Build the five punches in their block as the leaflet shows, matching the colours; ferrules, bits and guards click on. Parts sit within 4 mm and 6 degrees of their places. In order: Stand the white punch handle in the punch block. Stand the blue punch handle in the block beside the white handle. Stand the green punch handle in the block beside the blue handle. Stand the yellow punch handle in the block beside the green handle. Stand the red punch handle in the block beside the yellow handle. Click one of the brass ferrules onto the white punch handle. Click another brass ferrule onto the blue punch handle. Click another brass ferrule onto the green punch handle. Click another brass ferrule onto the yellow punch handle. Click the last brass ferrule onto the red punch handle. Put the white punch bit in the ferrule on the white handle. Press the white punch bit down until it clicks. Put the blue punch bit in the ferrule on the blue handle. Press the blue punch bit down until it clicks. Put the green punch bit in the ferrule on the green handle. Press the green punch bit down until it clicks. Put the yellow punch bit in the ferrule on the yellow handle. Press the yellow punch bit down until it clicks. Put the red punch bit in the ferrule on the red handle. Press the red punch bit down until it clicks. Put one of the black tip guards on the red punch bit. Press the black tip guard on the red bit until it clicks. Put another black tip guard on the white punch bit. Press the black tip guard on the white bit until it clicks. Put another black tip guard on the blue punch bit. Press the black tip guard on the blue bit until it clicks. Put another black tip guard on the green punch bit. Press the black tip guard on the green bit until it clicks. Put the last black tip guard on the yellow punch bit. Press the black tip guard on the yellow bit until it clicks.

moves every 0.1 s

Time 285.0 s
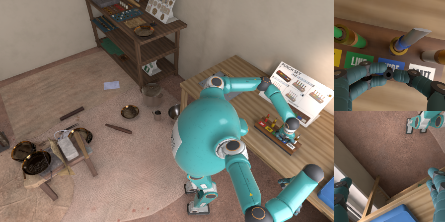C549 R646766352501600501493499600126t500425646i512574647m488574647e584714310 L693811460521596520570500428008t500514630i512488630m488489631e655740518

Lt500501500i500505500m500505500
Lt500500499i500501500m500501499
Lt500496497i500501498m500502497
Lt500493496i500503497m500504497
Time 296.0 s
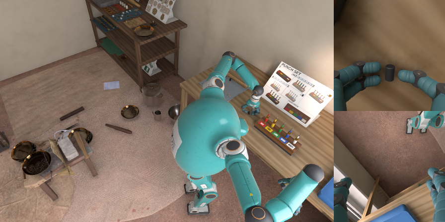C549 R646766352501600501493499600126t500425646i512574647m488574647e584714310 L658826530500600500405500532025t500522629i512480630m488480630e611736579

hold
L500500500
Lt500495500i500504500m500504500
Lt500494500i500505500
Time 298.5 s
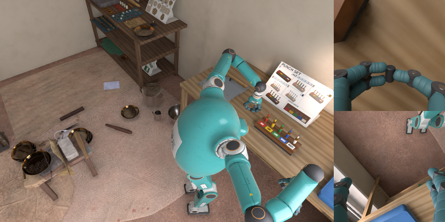C549 R646766352501600501493499600126t500425646i512574647m488574647e584714310 L659815527500600500405500532009t500514629i512488631m488487630e610731579

L512478482494499502500
L512472482488499503500
L510468487484498504500
L508468491482497505500
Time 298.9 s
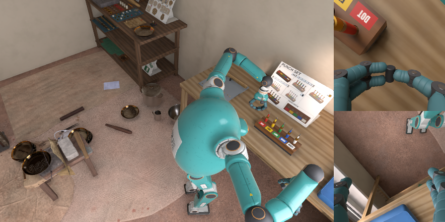C549 R646766352501600501493499600126t500425646i512574647m488574647e584714310 L664802520495598481404501529009t500514629i512488631m488487630e611728578

L508468491482498506500
L508469491482498506500
L507470492482498505500
L507470492482497505500
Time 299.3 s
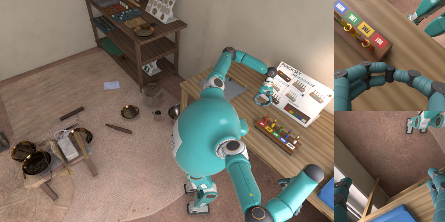C549 R646766352500600501493499600126t500425646i512574647m488574647e584714310 L667788516488589455403500526009t500514629i512488631m488487630e609727579

L506470492482497505500e500498500
L506471491482498505500
L506477491483497504500
L506484492483494503500
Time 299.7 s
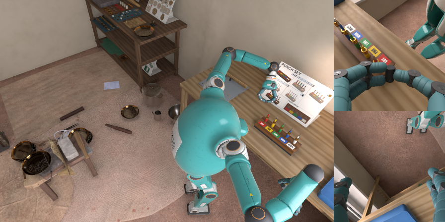C549 R646766352501600501493499600126t500425646i512574647m488574647e584714310 L669776511485573433402499521009t500514629i512488631m488487630e609727579

L505491493484491501500
L504495494486488499500e484510508
L503498494487487498500e480515509
L503501494487487498500e481518508
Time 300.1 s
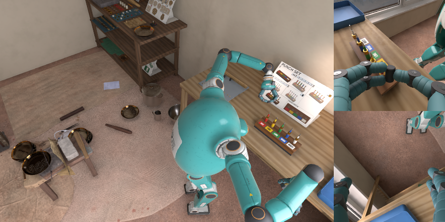C549 R646766352501600501493499600126t500425646i512574647m488574647e584714310 L672774508499557418400503503009t500514629i512488631m488487630e603732582

L503501494487487497500e481519507
L503503493487487498500e480523507
L503501493486487497500e480524505
L503502492486487497500e480527504
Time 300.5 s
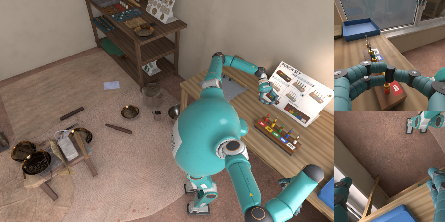C549 R646766352501600501493499600126t500425646i512574647m488574647e584714310 L673774505518539410402505483009t500514629i512488631m488487630e595741585

L503501493487487498500e481528502
L503503493487487499500e481532501
L503501492487487497500e480532499
L503503492486487498500e481537496
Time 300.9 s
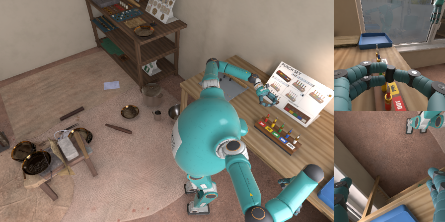C549 R646766352501600501493499600126t500425646i512574647m488574647e584714310 L675774502537520409407502463009t500514629i512488631m488487630e586754586

L503501493486487498500e481543491
L503505493487487498500e481547487
L503510494490490498500e484544484
L502518495493493499500e487539483
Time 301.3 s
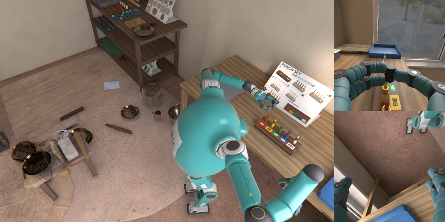C549 R646766352501600501493499600126t500425646i512574647m488574647e584714310 L677777499552503415415496448009t500514629i512488631m488487630e579773581

L501517498496496499500e492527487
L500512499e495516492
L500506500e499507496
Lm500506497e500501499
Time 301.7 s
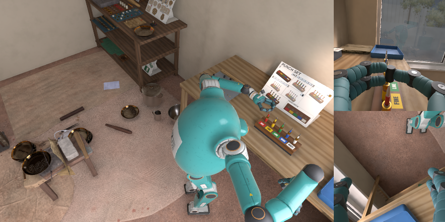C549 R646766352501600501493499600126t500425646i512574647m488574647e584714310 L677781499554501416416496446009t500514629i512488631m488487630e576782577

hold
hold
hold
L499502500501500500500
L499504500502500500500e499503498
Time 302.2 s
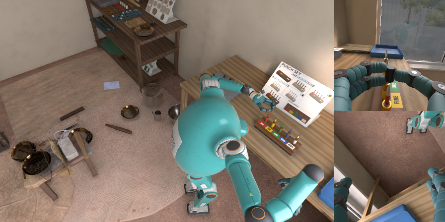C549 R646766352501600501493499600126t500425646i512574647m488574647e584714310 L677781499554501416416496446009t500514629i512488631m488488630e576781577

L500506500e499506496
L500506500e499507496
L500506500e499507496
L500506500e499507496
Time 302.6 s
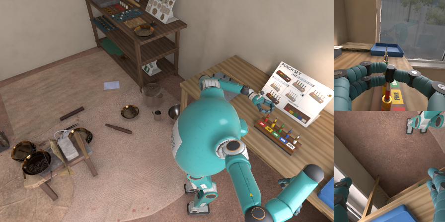C549 R646766352500600501493499600126t500425646i512574647m488574647e584714310 L677784499554502416416496446009t500514629i512488631m488488630e575784575

L500504500e499506496
L500505500e499506496
L500505500e499505496
L500506500e499505495
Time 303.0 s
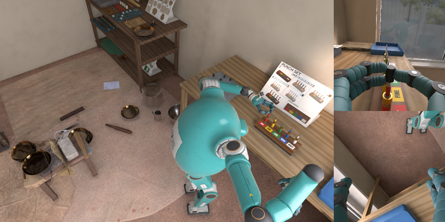C549 R646766352501600501493499600126t500425646i512574647m488574647e584714310 L677787499554502416416496446009t500514629i512488631m488488630e575787573

L500506500e499506495
L500506500e499506496
L500506500e499506496
R500500500 L500500500i500506497
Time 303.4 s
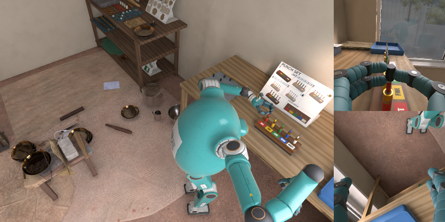C549 R646766352500600501493499600126t500425646i512574647m488574647e584714310 L677788499554502416416497446008t500514629i512489630m488489630e574790571

hold
hold
hold
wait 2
Lt500495498m500504498
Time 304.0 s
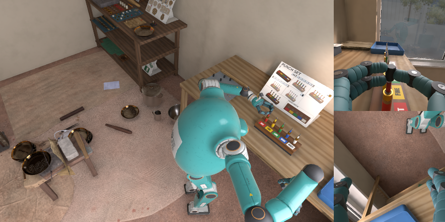C549 R646766352501600501493499600126t500425646i512574647m488574647e584714310 L677788499554502416416496446008t500514629i512489630m488489630e574789571

Lt500498499i500502499m500502499
Lt500501500i500499500m500499500
Lt500502500i500498500m500498500
Lt500503500i500497500m500497500
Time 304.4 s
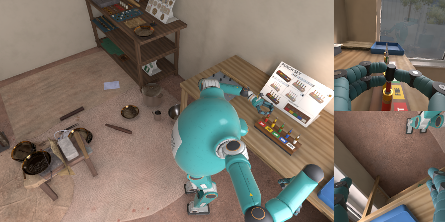C549 R646766352501600501493499600126t500425646i512574647m488574647e584714310 L677788499554502416416496446011t500516630i512488631m488487630e574789571

Lt500504500i500496500m500496500
Lt500505500i500493500m500494500
hold
hold
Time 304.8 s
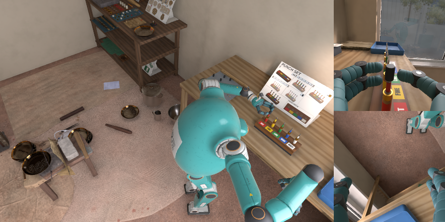C549 R646766352501600501493499600126t500425646i512574647m488574647e584714310 L677788499554502416416496446022t500521630i512481631m488482630e574789571

Lm500498501
hold
L500492500
L500482500e503494504
L500471500502500502500e506481513
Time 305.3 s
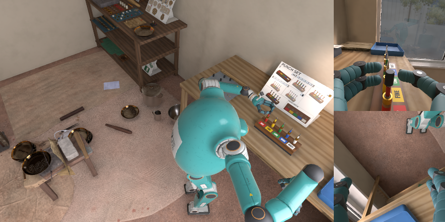C549 R646766352501600501493499600126t500425646i512574647m488574647e584714310 L677785499554502416416496446024t500522630i512480631m488480631e574788572

L500463500506499504500e510459525
L500467500510498507500
L500479499512497510500t500498500i500501500m500501500
L500488499514497511500
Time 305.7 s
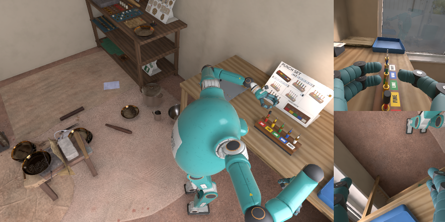C549 R646766352500600501493499600126t500425646i512574647m488574647e584714310 L677772499556520419418495443023t500521630i512481631m488480631e580763584

L499492499515497511500
L499494499515497511500
L500493500515496511500
L500494501514496511500
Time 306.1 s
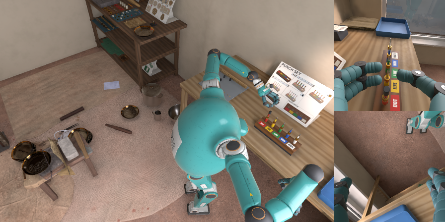C549 R646766352500600501493499600126t500425646i512574647m488574647e584714310 L677770498554546429422496438021t500520630i512481630m488481631e588733587

L500494501514496511500
L500494500515496511500
L501494499515496511500
L501495499515496511500
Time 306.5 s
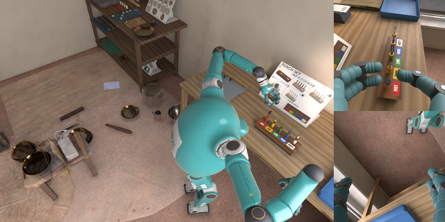C549 R646766352500600501493499600126t500425646i512574647m488574647e584714310 L676768499549566443425498434021t500520630i512481630m488481631e596730585

L501495499515497511500
L500496499514496512500
L500498498513494512500
L500499499511492512500
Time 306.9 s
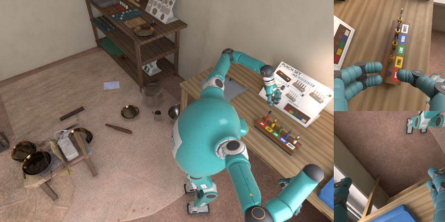C549 R646766352501600501493499600126t500425646i512574647m488574647e584714310 L676767499539584463430501429021t500520630i512481630m488481631e611730579

L500501499509490512500
L500503499509489512500
L500503499509488512500
L501503499509488512500
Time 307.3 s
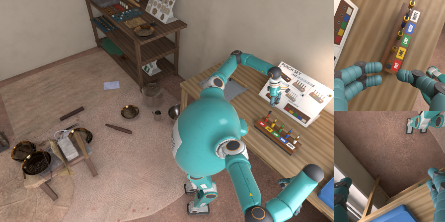C549 R646766352501600501493499600126t500425646i512574647m488574647e584714310 L676768499525595484443501418021t500520630i512481630m488481631e623729571

L501503499509488512500
L501504499508489512500
L500505499508489512500
L500511499507491510500
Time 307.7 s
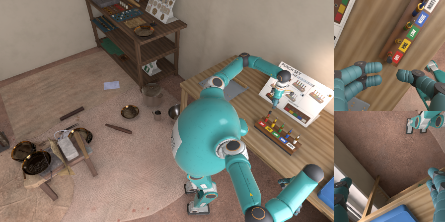C549 R646766352501600501493499600126t500425646i512574647m488574647e584714310 L676769499511599498456503410021t500520630i512481630m488481631e633728562

L500519499506493507500
L500519500503496504500
L501514500
L500508500
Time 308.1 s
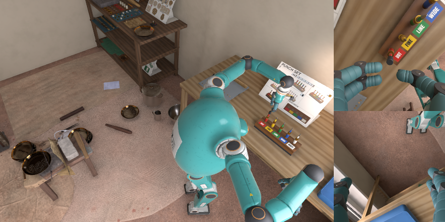C549 R646766352500600501493499600126t500425646i512574647m488574647e584714310 L676777499501600505464505407021t500520630i512481630m488481631e636731559

hold
hold
Lt500499500i500502500m500502500
Lt500496500i500505500m500505500
Lt500496500m500505500
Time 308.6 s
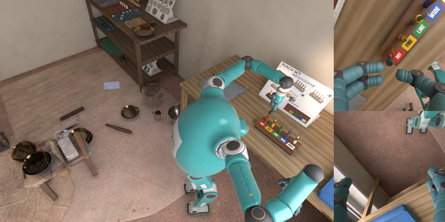C549 R646766352501600501493499600126t500425646i512574647m488574647e584714310 L676778499501600505464505407016t500517630i512484631m488484631e636731559

Lt500496500i500505500m500505500
Lt500497500i500505500m500505500
Lt500497500i500505500m500505500
Lt500496500i500505500m500505500
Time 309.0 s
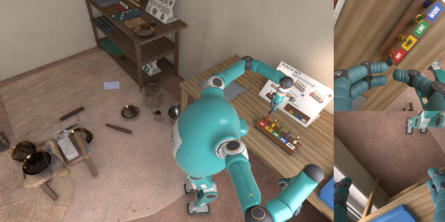C549 R646766352501600501493499600126t500425646i512574647m488574647e584714310 L676778499501600505464505407008t500514630i512489631m488489631e636731559

Lt500496500i500505500m500505500
Lt500496500i500505500m500505500
Lt500495500i500504500
Lt500495500
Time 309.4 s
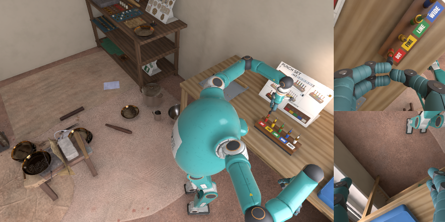C549 R646766352501600501493499600126t500425646i512574647m488574647e584714310 L676778499501600505464505407000t500508630i512495631m488495631e636731559

L499503500t500499498i500501499m500502499
L498508501t500497497i500504498m500504498
L497512502t500494496i500506497m500506497
L496515503501500499500t500493495i500506496m500506496
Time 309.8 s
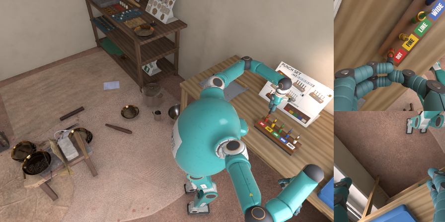C549 R646766352501600501493499600126t500425646i512574647m488574647e584714310 L675781500501600505464505407000t500506628i512497629m488497630e636733560

L496514502t500496497i500503498m500503498
L497510501t500501500i500500501m500499500
L499509501t500501501
L499513500
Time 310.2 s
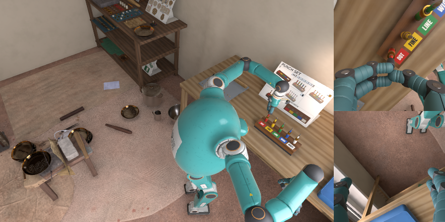C549 R646766352501600501493499600126t500425646i512574647m488574647e584714310 L674786500502600506464506407000t500506628i512498630m488497630e635735561

L500514500m500501500
L499517500t500498499i500501500m500502499
L499517501t500495498i500503499m500505498
Lt500494498i500505499m500505497
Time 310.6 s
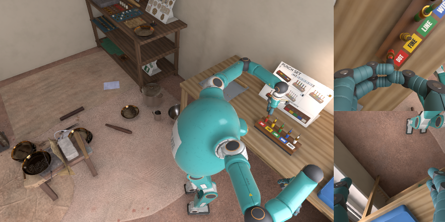C549 R646766352500600501493499600126t500425646i512574647m488574647e584714310 L674788500504600505464506407000t500505625i512498626m488498629e634736561

L499507502i500504501
L499495502t500495500
L500491502
Li500504499
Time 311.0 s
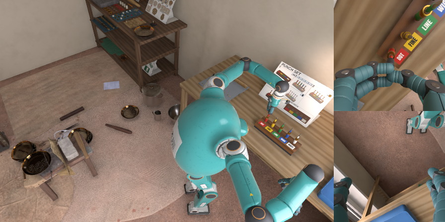C549 R647766352500600501493499600126t500425646i512574647m488574647e584714310 L674786500502600506464506407000t500504627i512498629m488498629e635735561

hold
Li500504498m500504498
L500500500
hold
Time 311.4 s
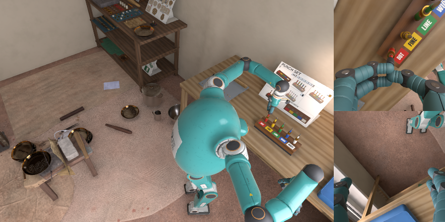C549 R646766352501600501493499600126t500425646i512574647m488574647e584714310 L674785500502600506464506407000t500504627i512498629m488498629e635735561

Lt500496498
Lt500497498i500503499m500503498
Lt500500501i500500501m500501499
Lt500502501i500498501m500499500
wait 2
Li500501500
L500496501i500499500
L499489504t500505501i500494501m500494501
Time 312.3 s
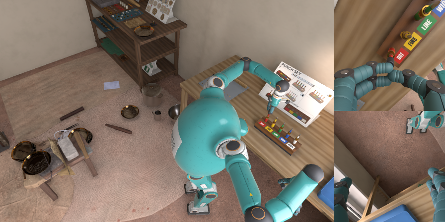C549 R646766352501600501493499600126t500425646i512574647m488574647e584714310 L674784500502600506464506407000t500506628i512497630m488497630e635735561

L495488514500498500500t500511501i500487501m500488501e489489511
L489496529500496500500t500512501i500486500m500486500
L485503540500495500500i500490500m500490500
L483507546500494500500
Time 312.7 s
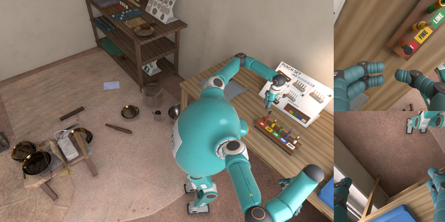C549 R646766352501600501493499600126t500425646i512574647m488574647e584714310 L670782512502600506469506405017t500518630i512483630m488484630e626731570

L483508547500493500500t500502500
L483509548500493500500
L483508548500494500500
L483508547500494500500
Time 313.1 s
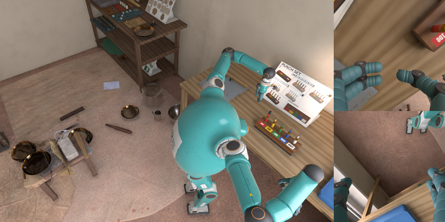C549 R646766352501600501493499600126t500425646i512574647m488574647e584714310 L663786533502600506478506403021t500520630i512481631m488482631e606728581

L483508548500493500500
L483508547500494501500
L483508547500494500500
L483508547500493500500
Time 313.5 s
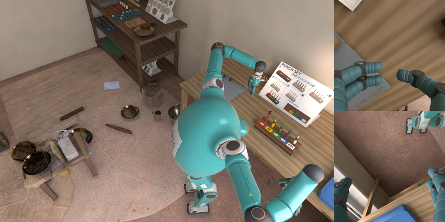C549 R646766352501600501493499600126t500425646i512574647m488574647e584714310 L656789551501600505487505401021t500520630i512481631m488482631e589721585

L482508548501493500500
L482508548501494500500
L483508548500494500500
L483508547500493500500
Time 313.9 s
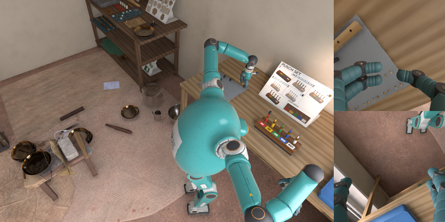C549 R646766352501600501493499600126t500425646i512574647m488574647e584714310 L648793575500600506498506400021t500520630i512481631m488482631e577713584

L483509547500493500500
L483508547500494500500
L483508547501494500500
L483508547501493500500
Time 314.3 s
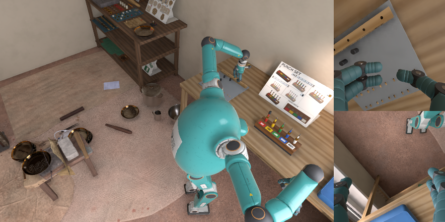C549 R646766352501600501493499600126t500425646i512574647m488574647e584714310 L642797594500600505507505400021t500520630i512481631m488482631e572710583

L483508547500493500500
L482508548500494500500
L483509547501494500500
L483510547501494500500
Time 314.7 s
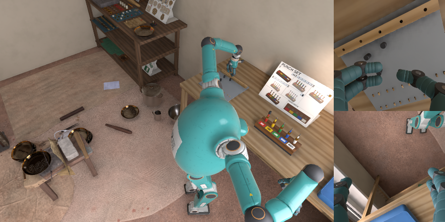C549 R646766352501600501493499600126t500425646i512574647m488574647e584714310 L633801617499600505518505402021t500520630i512481631m488482631e573711584

L486514540500495500500
L490520526500496500500
L495521513
L498516505
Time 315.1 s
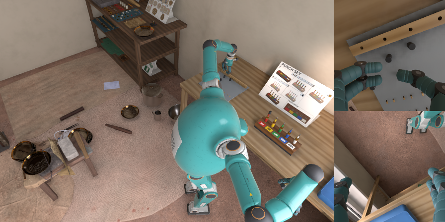C549 R646766352501600501493499600126t500425646i512574647m488574647e584714310 L629809630499600505524505403021t500520630i512481631m488482631e576718585

L500509501501500500500
hold
L500501499
hold
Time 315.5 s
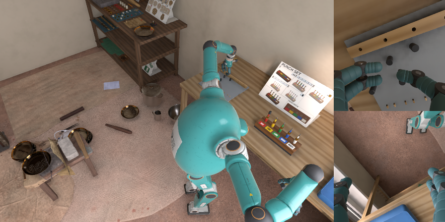C549 R646766352501600501493499600126t500425646i512574647m488574647e584714310 L629811630499600505524506403021t500520630i512481631m488482631e577719586

hold
L500504500
L500509500
L500515500500499500500
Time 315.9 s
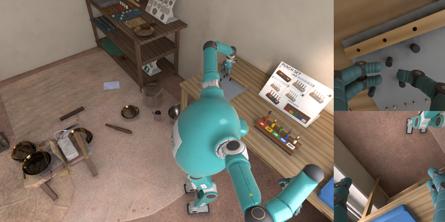C549 R646766352501600501493499600126t500425646i512574647m488574647e584714310 L629814630499600505524506403021t500520630i512481631m488482631e577720586

L501518500
L501518500
L500515500
L499510500
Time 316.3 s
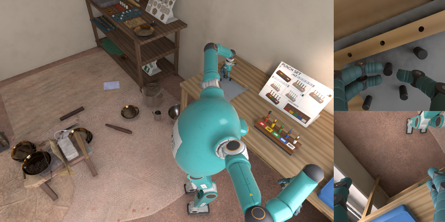C549 R646766352500600501493499600126t500425646i512574647m488574647e584714310 L629821630499600505525506403021t500520630i512481631m488482631e579724587

L500506500
L500503500
hold
L500500500
Lt500495500i500504500m500504500
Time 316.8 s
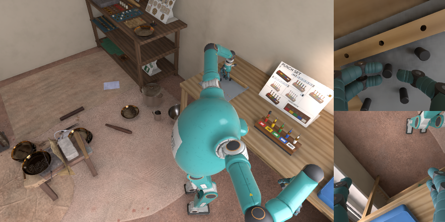C549 R646766352501600501493499600126t500425646i512574647m488574647e584714310 L629822630499600505525506403021t500520630i512481631m488482631e579725587

Lt500494500i500505500m500505500
Li500505500m500505500
Lt500496500i500505500m500505500
Li500505500m500505500
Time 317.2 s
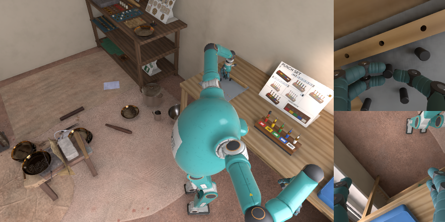C549 R646766352501600501493499600126t500425646i512574647m488574647e584714310 L629822630499600505525506403010t500514630i512487631m488487631e579725587

Lt500497500i500505500m500505500
Lt500502500i500500499m500505500
Lt500500499i500501499m500501499
Lt500497497i500503498m500501498
